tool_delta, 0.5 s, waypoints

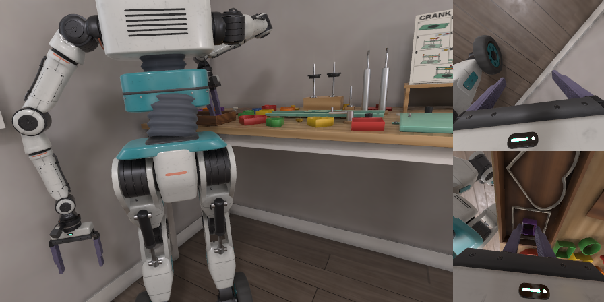R -57 130 1122, 18 98 -12, 56 0 83, 35. L -597 628 807, 0 100 0, -98 0 -20, 128. Base. Camera 988, -2 26 97, 100 7 0

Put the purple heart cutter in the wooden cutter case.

R498500491500500500515 L500500500 B500500500
